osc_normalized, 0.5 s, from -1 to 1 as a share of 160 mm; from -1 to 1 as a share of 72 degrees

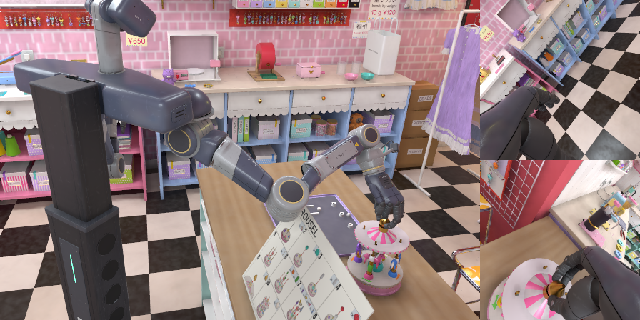R 341 -685 204, 1 0 -100, -49 -87 0, 19, tips 15 29 124, 23 64 125, 6 62 125, -10 43 56, -22 42 51. L 411 368 219, 0 0 -100, -92 -39 1, 96, tips 15 12 123, 21 -106 124, 4 -106 125, -13 -107 122, -28 -104 102. Base. Camera -702 -842 858, 77 47 -44, 53 -85 3

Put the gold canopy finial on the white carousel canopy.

[0.001, 0.000, -0.006, 0.002, 0.005, -0.600, 0.92, 0.000, 0.000, 0.000, 0.000, 0.000, 0.000, 0.000, 0.000, 0.000, 0.000, 0.000, 0.000, 0.000, 0.000, 0.000, -0.001, 0.000, 0.000, 0.000, 0.000, 0.000, -1.00, 0.000, 0.000, 0.000, 0.000, 0.000, 0.000, 0.000, 0.000, 0.000, 0.000, 0.000, 0.000, 0.000, 0.000, 0.000, 0.000, 0.000, 0.000]
